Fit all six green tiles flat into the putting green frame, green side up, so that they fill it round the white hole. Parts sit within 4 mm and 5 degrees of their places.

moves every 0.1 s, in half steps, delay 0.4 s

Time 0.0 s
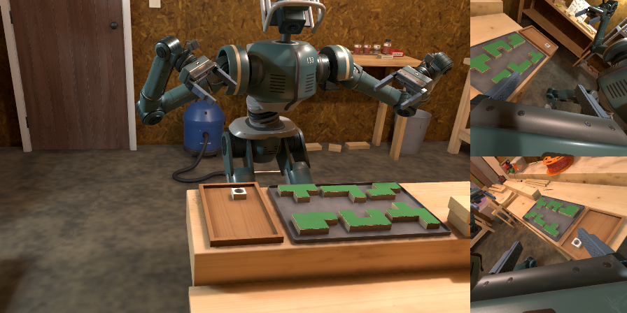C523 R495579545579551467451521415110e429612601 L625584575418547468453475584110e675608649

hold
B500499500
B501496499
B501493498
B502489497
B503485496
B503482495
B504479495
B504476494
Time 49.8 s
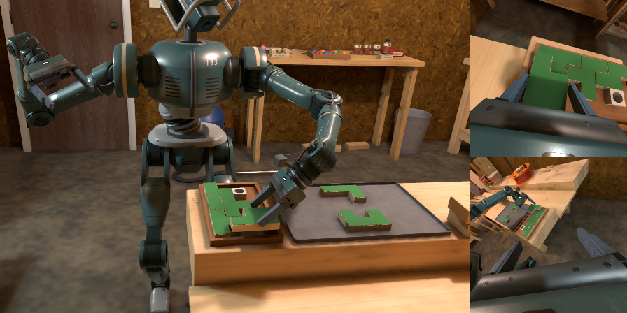C523 R395579518573551454438521424110e339612584 L515639477430570489484500599078e572589556

L499508501
L496510504
L497512503
L501512501
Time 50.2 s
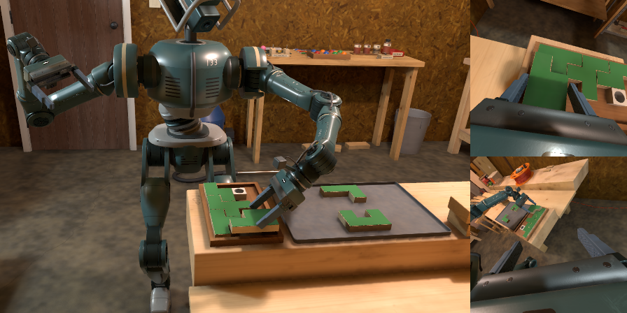C523 R395579518573551454438521424110e339612584 L515640477430570490485500599078e571590555

L501512499
L501510499
L501508499
L501506499
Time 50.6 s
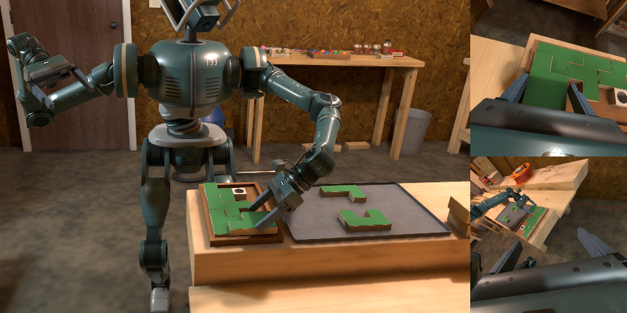C523 R395579518573551454438521424110e339612584 L515643477430570490485500599078e571591555

L500504500
hold
hold
L500502500500500500510
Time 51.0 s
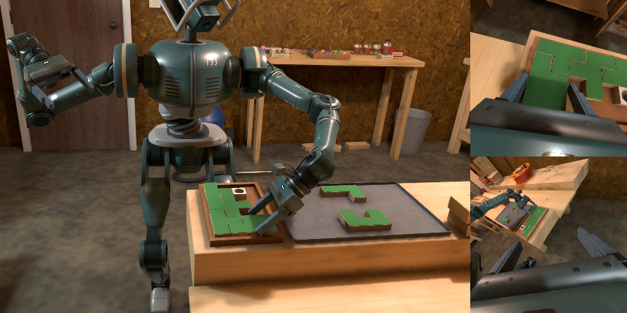C523 R395579518573551454438521424110e339612584 L515645477430570490485500599078e571592555

L500502500500500500509
hold
hold
hold
hold
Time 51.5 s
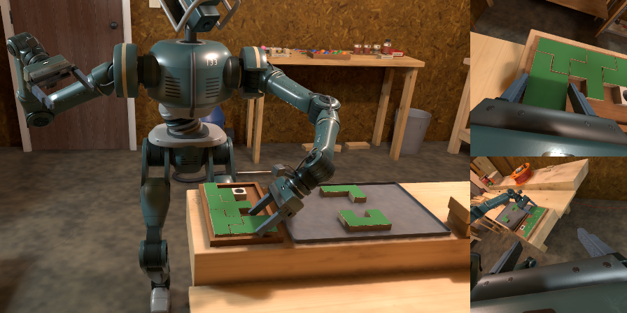C523 R395579518573551454438521424110e339612584 L515645477430570490485500599087e570592555

L499488499500500500503
L500474500
L507460504
L517454511
L536458524
L551468536500500503500
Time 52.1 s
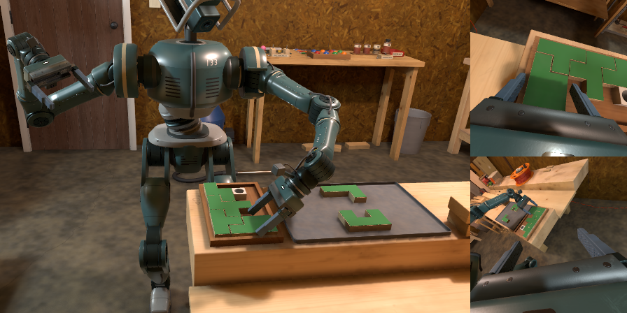C523 R395579518573551454438521424110e339612584 L515643477430570490485500599090e571591555

L570482549
L580494555500502503500
L584500560500502503500
L584500560500500503500
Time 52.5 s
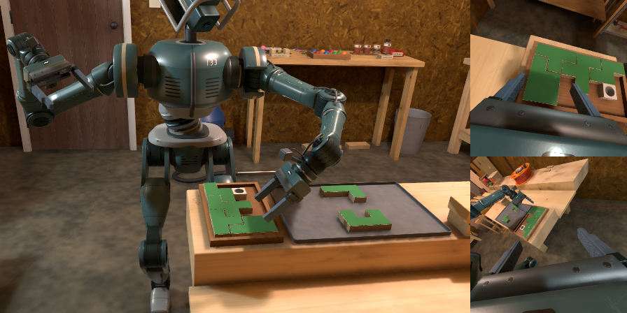C523 R395579518573551454438521424110e339612584 L522634482430570490485500599090e578587561

L586498558500500503500e536492560
L584500560500502503500e530492558
L586500558e526492556
L584500560500500503500e523490553
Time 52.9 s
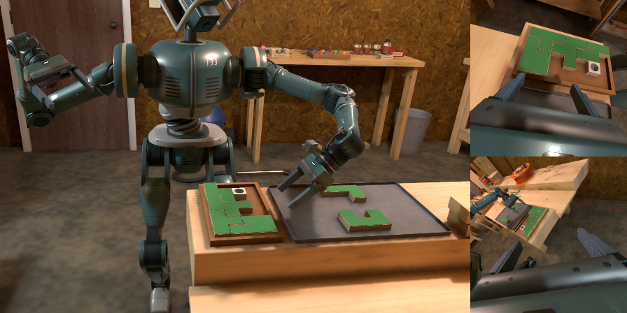C523 R395579518573551454438521424110e339612584 L540633494428569489485500599090e588587574

L586498558500500503500e519494549
L584500557e515496542
L584500560500502503500
L584502560
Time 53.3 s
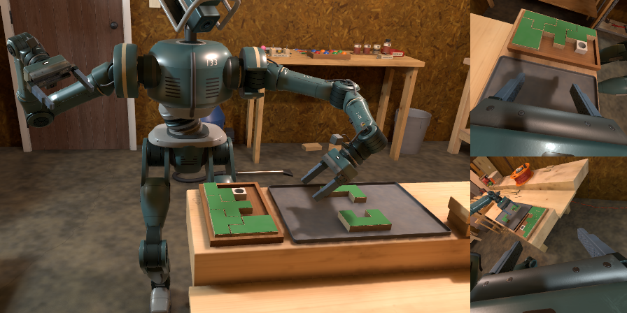C523 R395579518573551454438521424110e339612584 L560633508427567489486500599090e594585587

L581510557
L576520551500500503500
L561524543
L549524533
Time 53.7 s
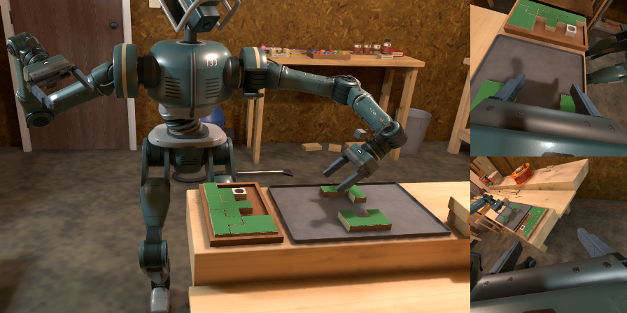C523 R395579518573551454438521424110e339612584 L576633519425566490486500599090e596584596

L529522519
L514522511
L504514504
L503506500500500500500
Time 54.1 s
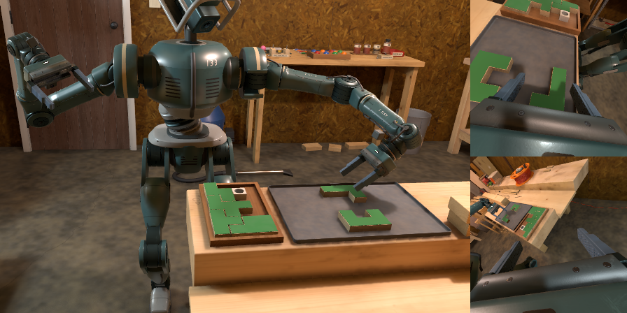C523 R395579518573551454438521424110e339612584 L590638528424564489486500599090e597585599

hold
L500500500
hold
L499510501
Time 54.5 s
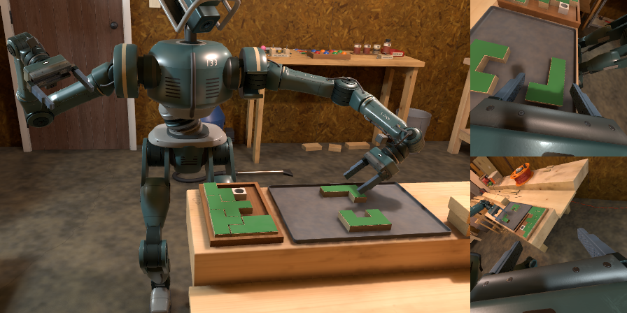C523 R395579518573551454438521424110e339612584 L592641529424564489486500599090e597586598

L499518501
L500522500
L500518500
L500514500
L500510500
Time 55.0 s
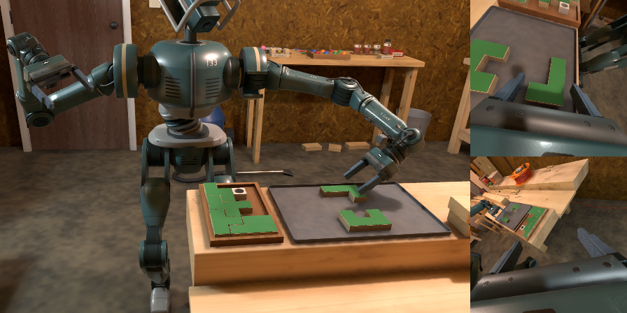C523 R395579518573551454438521424110e339612584 L592643530424565490486500599090e597587598

hold
hold
hold
L500500500501500501479
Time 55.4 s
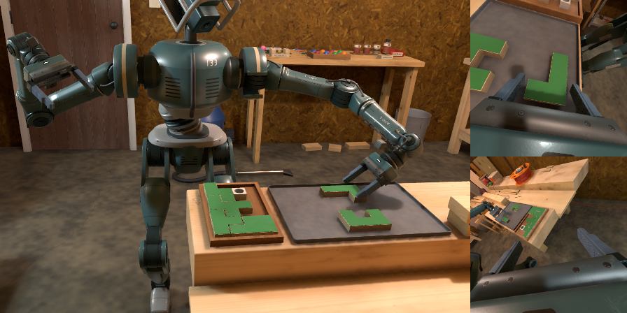C523 R395579518573551454438521424110e339612584 L592646530424564490486500599090e596588597

hold
L500500500
hold
hold
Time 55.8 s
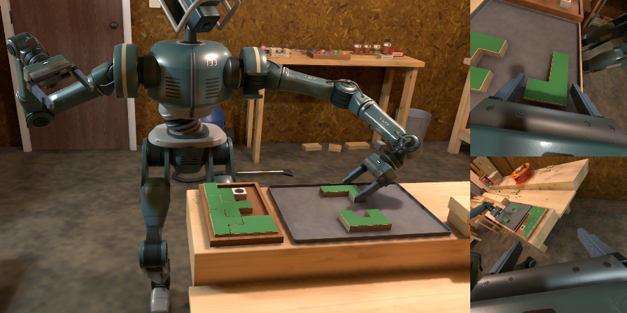C523 R395579518573551454438521424110e339612584 L592646530424564490486500599090e596588597

hold
L500492500
L500482500
L497468500
L489456500
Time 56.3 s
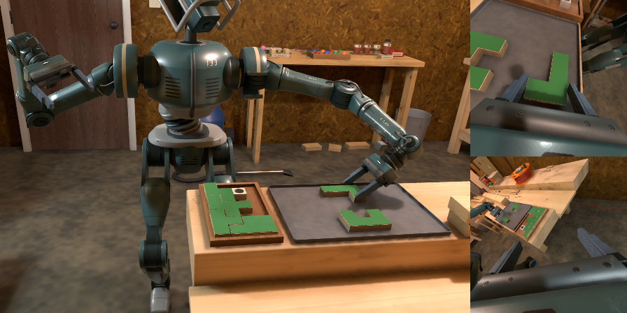C523 R395579518573551454438521424110e339612584 L592646530424564490486499599078e596588597

L470452499499500501500
L449456498
L426466498
L411476497
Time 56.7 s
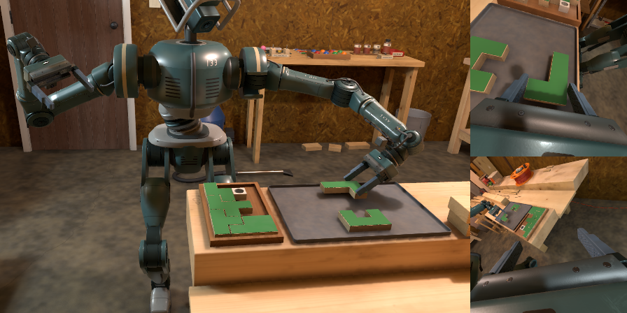C523 R395579518573551454438521424110e339612584 L591640530424564490486499599078e597586599

L402486497
L400494497
L400498497
L398500496e501492504
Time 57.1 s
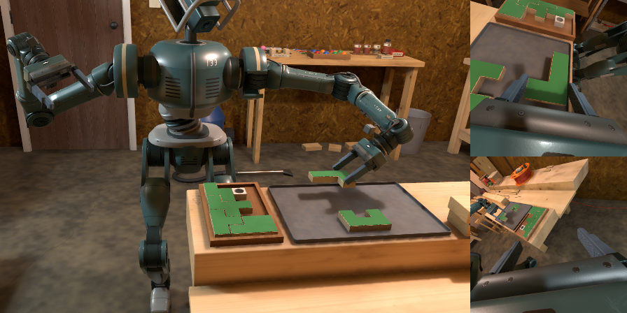C523 R395579518573551454438521424110e339612584 L574632529424564490486500599078e598583606

L400500497
L400500497500498500500
L400500497
L400498497
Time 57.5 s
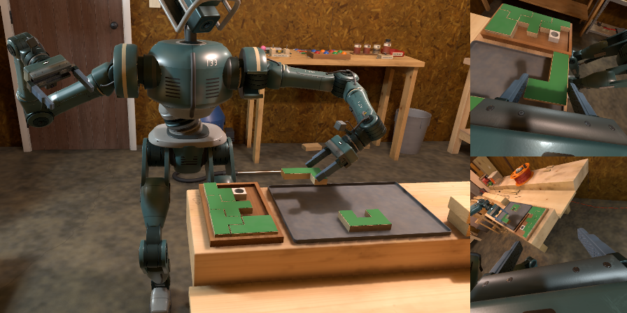C523 R395579518573551454438521424110e339612584 L555632529424564490486500599078e598582609

L404502498
L408510497
L418516498
L434520499e494508466
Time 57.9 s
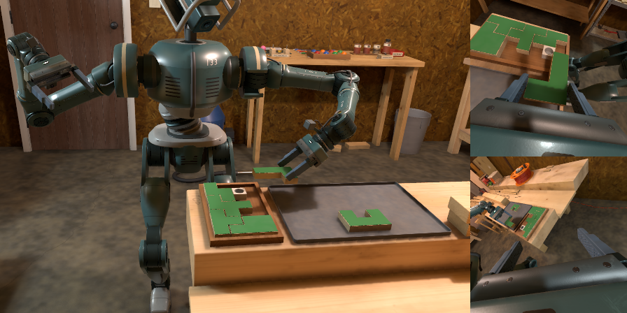C523 R395579518573551454438521424110e339612584 L533632528424564489485500599078e598582605

L456520499e494502472
L475522498e496506482
L489518500
L497510500
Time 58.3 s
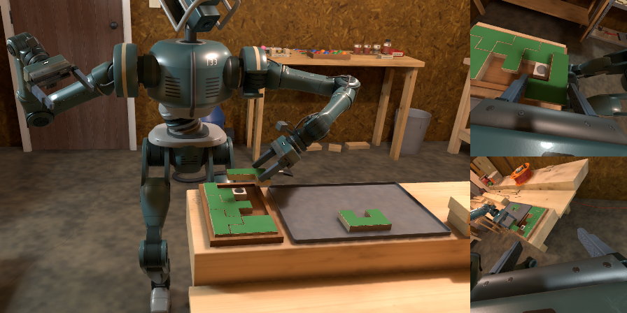C523 R395579518573551454438521424110e339612584 L516635528424564489485500599078e597585597

hold
hold
L500504500
L500510500
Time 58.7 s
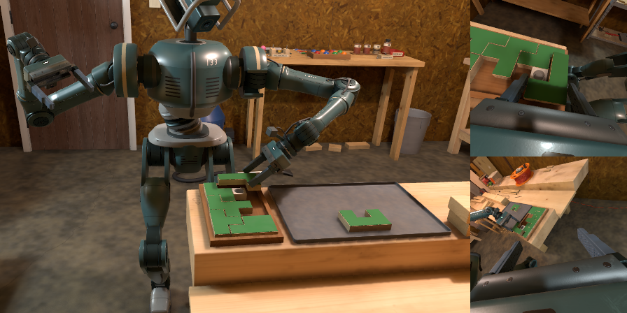C523 R395579518573551454438521424110e339612584 L512638528424564489485500599078e596586595

L500512500
L500510500
L497510497
L496510496
L497510497
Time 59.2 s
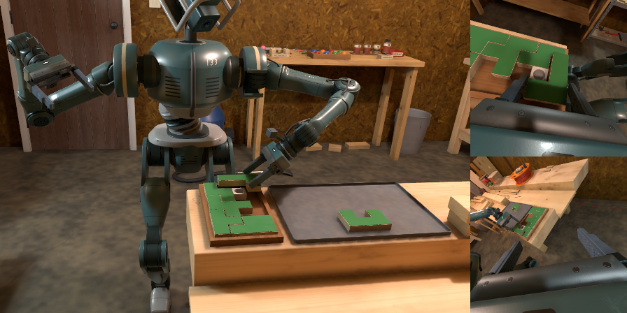C523 R395579518573551454438521424110e339612584 L512640528424564489485500599078e596587595

L500512500
L501512501
L501512501
L500508503
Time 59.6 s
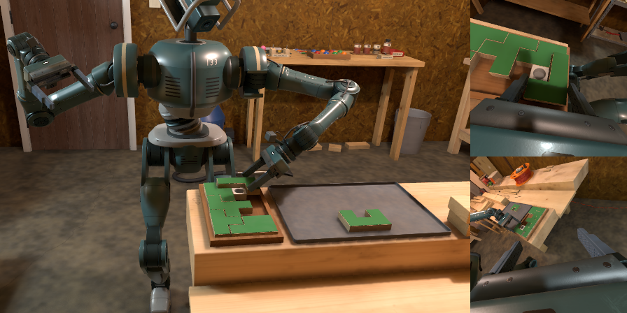C523 R395579518573551454438521424110e339612584 L511642528424564489485500599078e595588593

L499506501
L499504501
hold
hold
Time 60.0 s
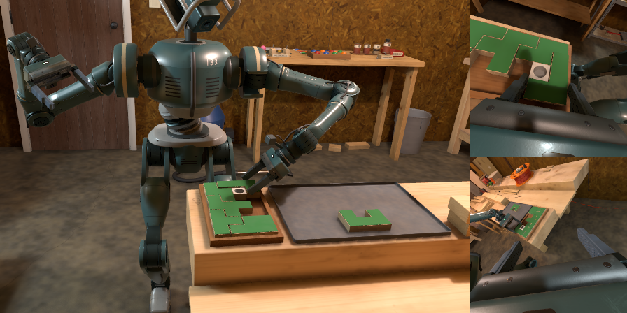C523 R395579518573551454438521424110e339612584 L512644528424564489485500599078e595588593

L501502501500500500510
L501502501500500500509
hold
hold
L499490499
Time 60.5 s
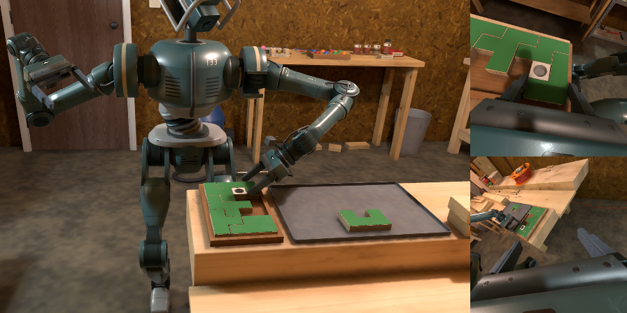C523 R395579518573551454438521424110e339612584 L512645528424564489485500599078e595589593

L499476499
L500472500
hold
hold
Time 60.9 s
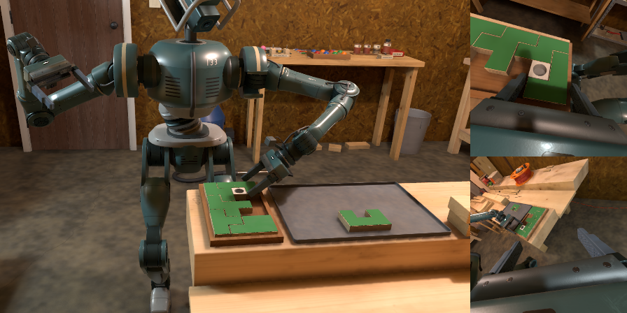C523 R395579518573551454438521424110e339612584 L512645528424564489485500599087e595588594

hold
L510488493500492500463
L520478486500482500500
L535474478501472499500
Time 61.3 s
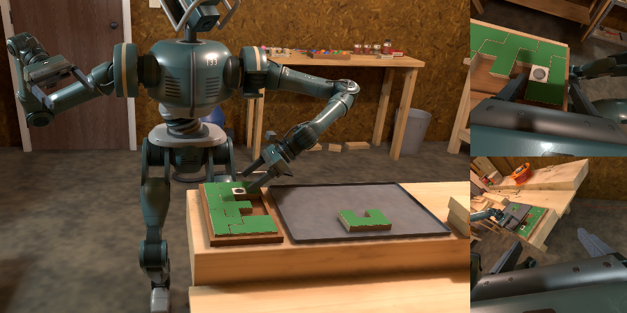C523 R395579518573551454438521424110e339612584 L512641528424564489485500599087e596587594

L546478473501466499500
L558488467500462497500
L563498464500460497500
L565500462501460499500
